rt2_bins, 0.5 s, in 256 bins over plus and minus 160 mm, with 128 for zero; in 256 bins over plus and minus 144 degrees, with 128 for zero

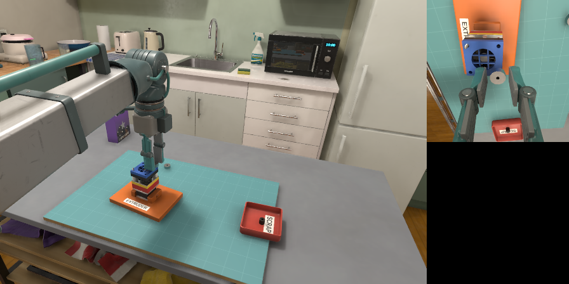R 739 6 922, 0 0 -100, 100 -7 0, 28. Camera 258 -292 1271, 85 26 -47, 31 -95 4

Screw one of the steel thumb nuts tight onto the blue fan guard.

0 128 128 128 128 128 180 181
